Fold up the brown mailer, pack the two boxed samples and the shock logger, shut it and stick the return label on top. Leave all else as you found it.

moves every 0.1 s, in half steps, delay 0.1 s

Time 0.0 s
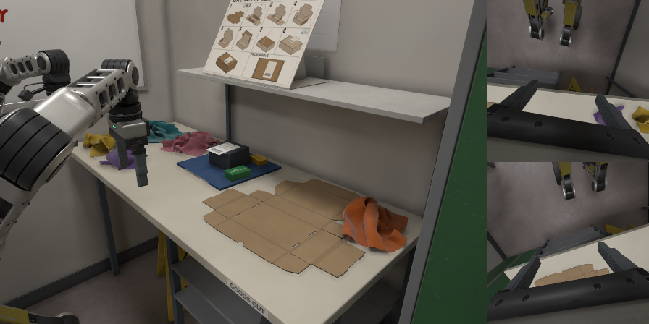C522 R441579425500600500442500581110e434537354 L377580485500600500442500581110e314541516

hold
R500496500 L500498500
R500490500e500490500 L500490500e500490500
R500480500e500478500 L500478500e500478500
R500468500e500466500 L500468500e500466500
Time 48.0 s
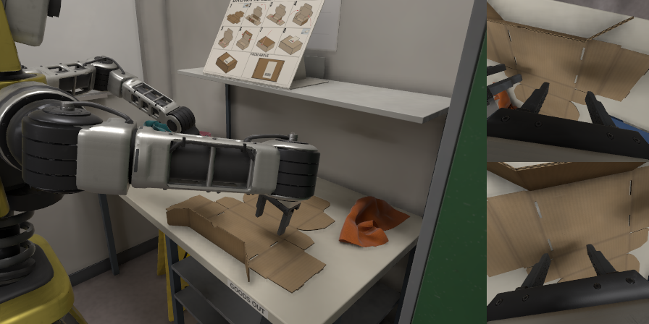C522 R523624443484597516432478570070e519549367 L482614475531595497436523573070e403535502

R562508481489500490500 L522540574495498529500
R561510484488500489500 L521546572497498528500
R559516488488500489500 L520556563498498525500
R556518490490500488500 L514560551500498522500
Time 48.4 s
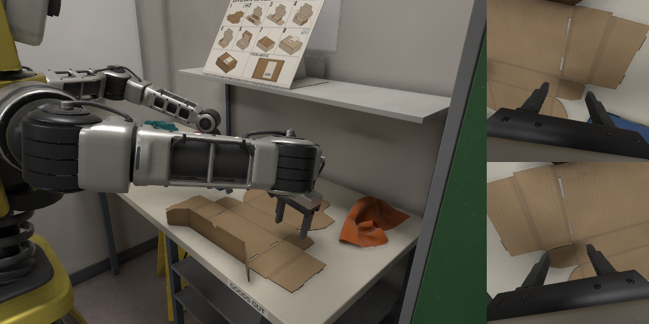C522 R535626440491599508431488571070e518549369 L486622489512599494432513572070e410541498

R534512494 L507538529500500512500
R512504497 L502512511501500504500
hold
hold
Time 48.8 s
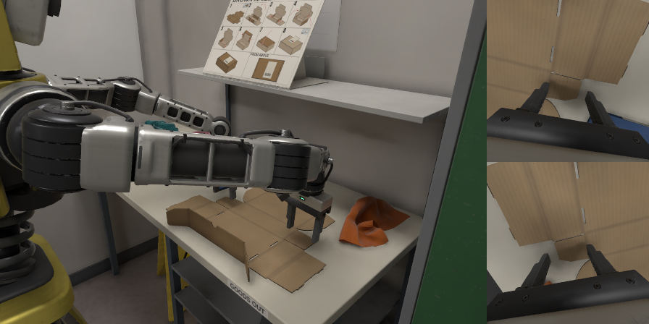C522 R541628439495600505431493572070e517550373 L487629494504600493431507572070e418548492

L501502502
hold
R498500501
hold
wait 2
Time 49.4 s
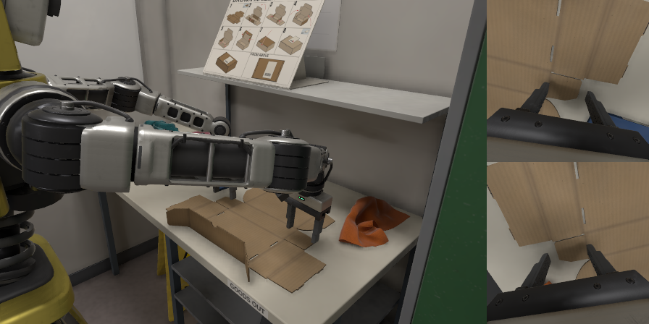C522 R541628439495600505431493572070e517550373 L488629494504600494431507572070e418548492

R499520503 L500516500502500499500
R501536504498500501500 L503530501503500498500
R499538506 L504532499
R497524507 L505522497
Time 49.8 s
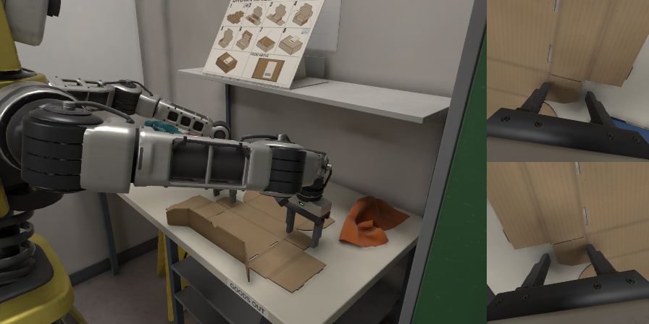C522 R541634440495600504431493572070e515554376 L488634494505600495431507572070e419551490

R491512508 L508512490
R487504513 L515504486
R489504512500498500500 L513504487
R491502508502498503500 L507500493496500498500
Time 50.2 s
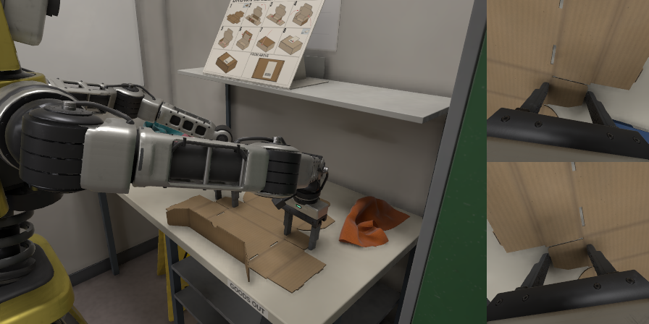C522 R539635441496600504431494572070e514555378 L490635492504600496431506572071e421552488

R493488507512498511500 L504488495487500487500
R493474507524500522500 L506474494478500476500e456490536
R491462508527500527500 L508462490473500473500
R488460510529500529494 L510458486473500473494
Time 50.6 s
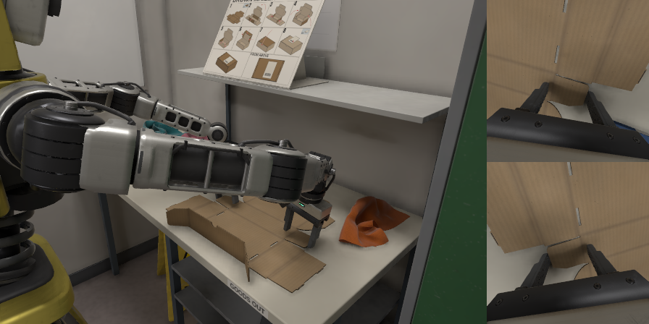C522 R539630441484597516433477570071e516555372 L490630492517597484432523570071e414551494

R485462514530498528500e509500470 L513460484470502472500
R480466520529498526488 L517464479470502472488
R478474524521498522500 L521474477479500478500
R471488529514498515489 L525486469486502485488
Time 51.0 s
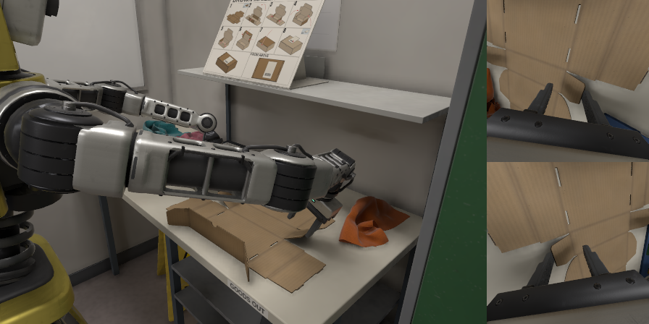C522 R538622442469590532438455565056e518554367 L491622492532589469437545564056e405552498

R470498531508498509500 L529496467490502492500
R465510535505498508494 L531510463492502495495
R464518536504498507500 L533518462
R465528535503498505495 L531530463494502499495
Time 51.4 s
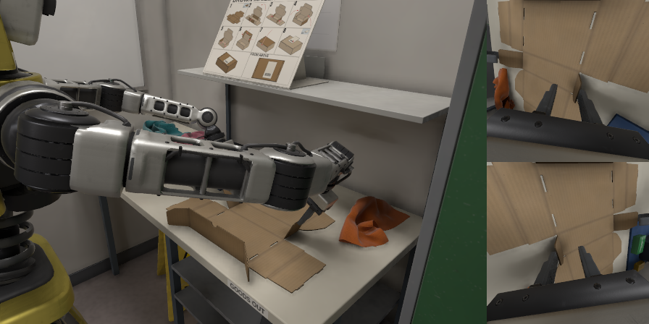C522 R534617446467588535439452563040e518553367 L495617487535587466439549563040e407551498

R473536527 L524536470
R484542515 L512542482
R485546514 L512546485
R481550519 L517550479
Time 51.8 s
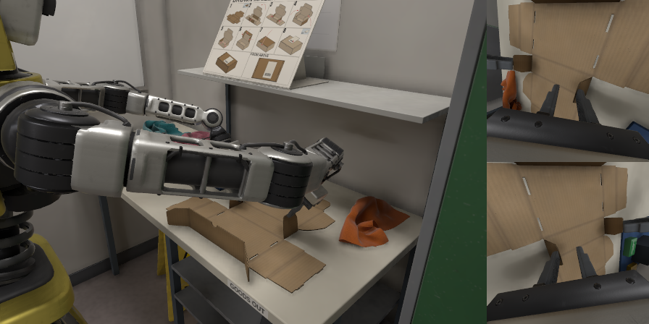C522 R529620450465587535440451563035e517555370 L499620483534587464440550562036e411553495

R476528532 L529530471e527510480
R473516525 L523514473e523502480
R477522520 L519520478
R487526516 L516526485
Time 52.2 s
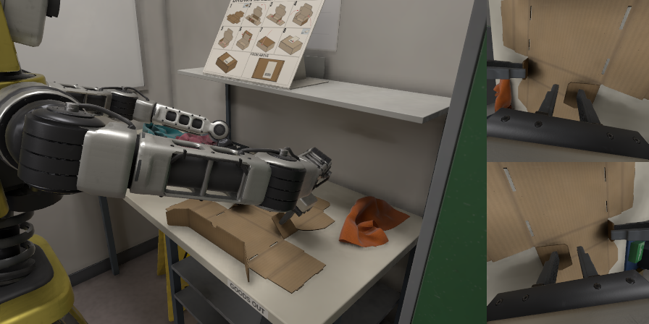C522 R524626456465587535439450562035e514558374 L504626477535587464440550562036e417556491

R492520510 L509520492
R495514503 L503514498
hold
R502500499497500499500 L499502503503500501500
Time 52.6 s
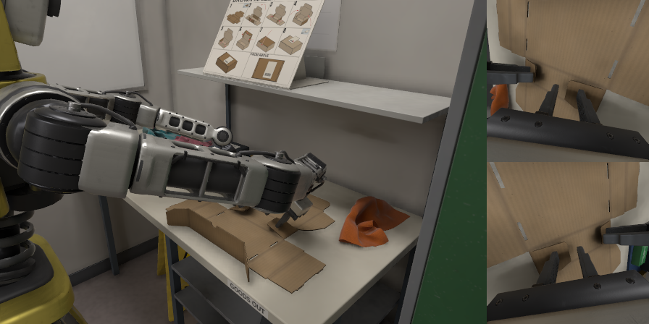C522 R523629458465587535440450562035e513560376 L505629476535587464440550562035e418558488

R509484492492500491500 L491484508509500506500
R514462481485500484465 L483466518515500516500
R510440467485500484500e526442471 L474464529521500522500
R497432459487500487500 L469472537525500524500
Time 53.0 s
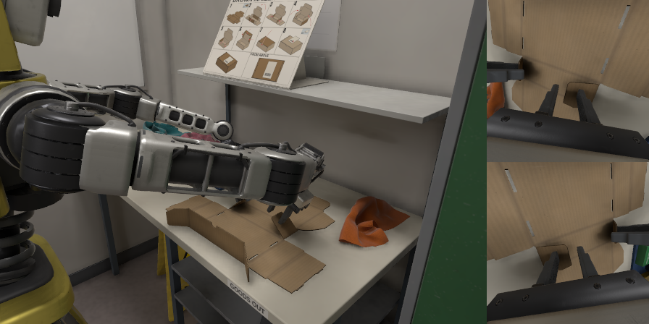C522 R525621454473592528435462566005e517552373 L502623480526593474436537567036e419551490

R463462457494500487500 L469486540526500526500
R427500464500500488500 L472498535526500526500
R410526468503500491500 L480508525526500526500
R410536472505500492500 L491508515525500524483
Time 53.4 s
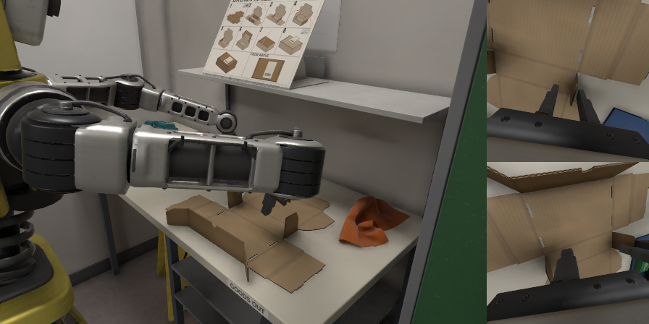C522 R512618446482595526432469567000e520548362 L496622487507599493431510572036e423545488

R424558478502500496500e499516491 L498506504517500515500
R442570485 L502502499e516494487
R467548493
L502500499
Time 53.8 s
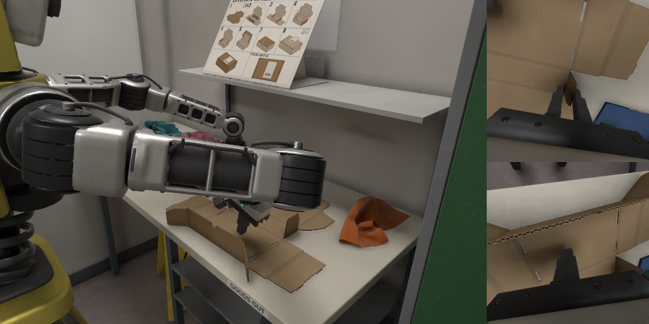C522 R500630442484595527432470567000e520552361 L496623488501600501430500572019e428544484

hold
R500500500 L502502499500500500482
hold
hold
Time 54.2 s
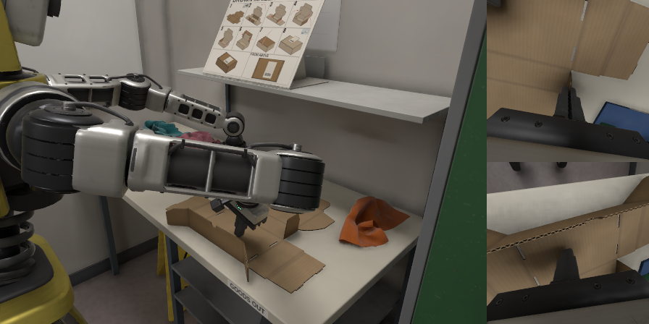C522 R500630442484595527432469567000e520552361 L496623488501600501430500572002e428544484

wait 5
L499500498
hold
hold
hold
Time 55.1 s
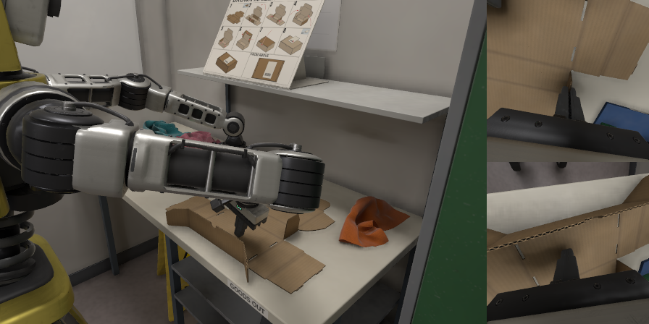C522 R500630442484595527432469567000e520552361 L496623487501600501431500572002e428544484

R499516498 L500500500500500500507
R498528497
R498530497
R500520500 L499498498502500499500
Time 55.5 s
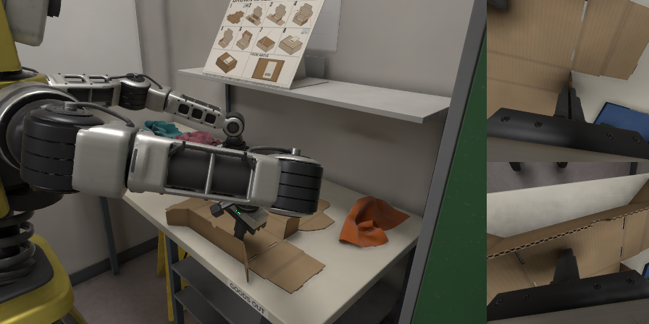C522 R499634442484595527432469567000e519554361 L496623487501600501431500572002e428544484

R500516500 L492494491509500492500
L481490481518500484500
L473490473520500480500
L470492469521502477500
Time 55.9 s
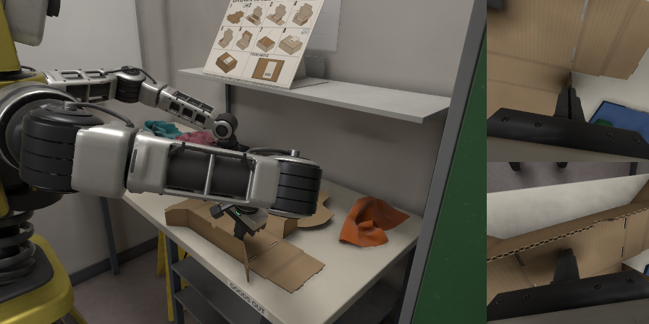C522 R499634442483595527432469566000e519554361 L493622485512598514430498571003e422538490

L473498465520504475500e476460518
R507514500501502497500 L472504461516504477500
L470512458512504485507
L470522458506504491500
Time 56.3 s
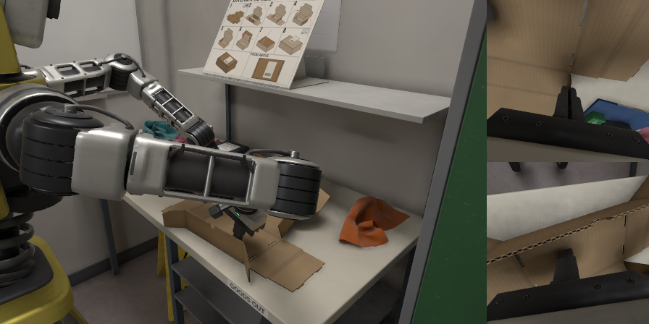C522 R498634442483595527432469566000e519555361 L487621480529591530430499571004e418532493

L473532463499504496500
L475538466
L480540473
L486540478
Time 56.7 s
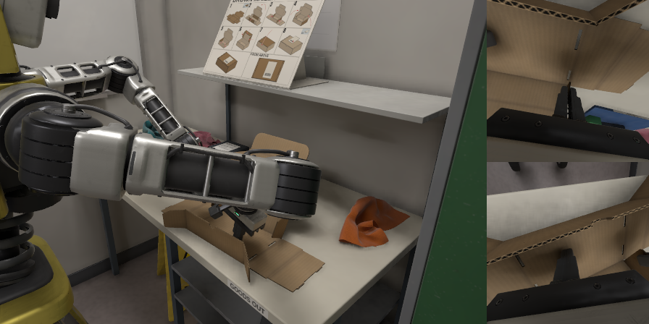C522 R498634442484595527432469566000e519555361 L481626474531590532430500571004e418535493

L493540486
R507508500 L499540491
R509472496 L505540497e499536498
R510430493498500497500 L506536498e494536502
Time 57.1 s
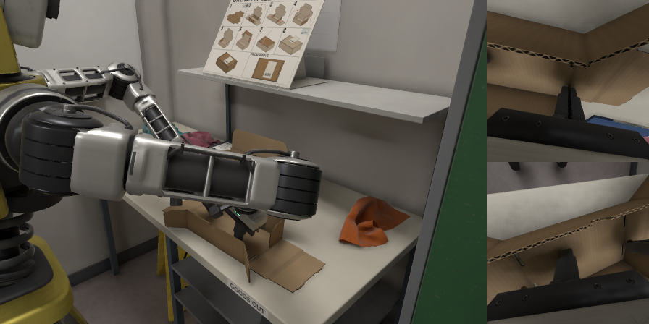C522 R499632441484595527432470567000e520553360 L481632472531590530430500572003e418540493

R508402487497500495500 L500526500e496524501
R504406473495500496500 Le499514498
R503434446492500495500
R499464415491502494500
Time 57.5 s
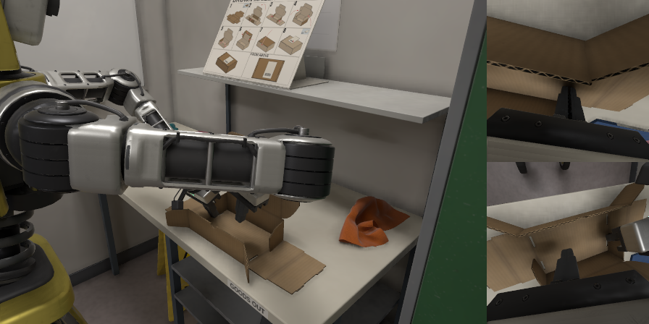C522 R500614435488596524431474568000e522542353 L481634472532590530431500572003e418543493

R497484400490502492500
R497494397488500493500
R496500395488500493500
R495500401490500495500
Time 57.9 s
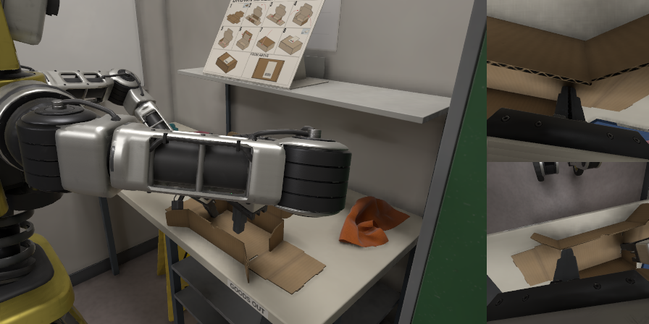C522 R499611412494598517431483570000e521539335 L481634472532590530431500572003e418543493

R497500440493500497500
R500502481
hold
hold
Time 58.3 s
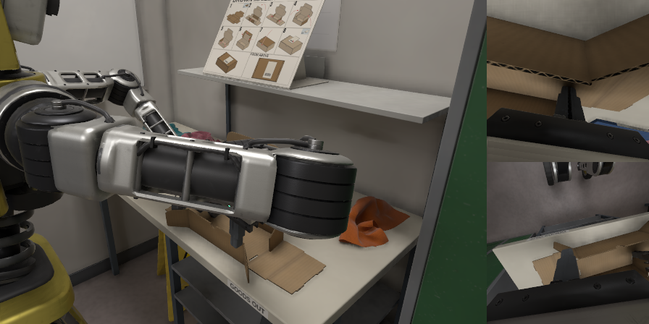C522 R499611404495599515430486570000e519539329 L481634472532590530431500572003e418543493

hold
hold
R502534499 L498514501499500503490
R503568498e502522513
R503582498e502526518
